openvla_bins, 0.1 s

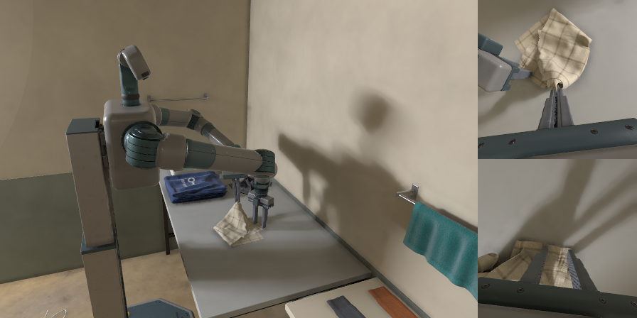R 106 332 1601, -2 93 36, 74 25 -62, 44. L -7 217 1656, 8 99 11, -99 7 10, 2. Base. Camera 900, 2 -93 -36

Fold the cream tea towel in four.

128 128 128 128 128 128 88 128 128 128 128 128 128 0 128 128 128
